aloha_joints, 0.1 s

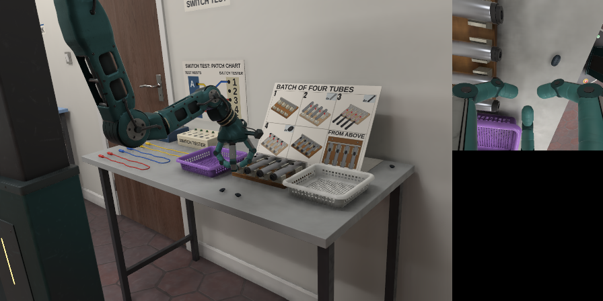R joints 12 5 98 -13 -65 -159, 465 -105 62, 1 0 -100, -86 51 -1, 32, tips 0 -24 136, 21 12 136, -21 12 136. Torso joints 769. Base. Camera -447 -710 458, 79 55 -29, 55 -83 -8
[0.206, 0.094, 1.708, -0.235, -1.136, -2.782, 0.22, 0.000, -0.024, 0.136, 0.021, 0.012, 0.136, -0.021, 0.012, 0.136, 0.769, 0.000, 0.000, 0.000]

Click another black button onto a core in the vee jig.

[0.186, -0.019, 1.793, -0.216, -1.110, -2.800, 0.22, 0.000, -0.024, 0.136, 0.022, 0.012, 0.136, -0.022, 0.012, 0.136, 0.769, 0.000, 0.000, 0.000]
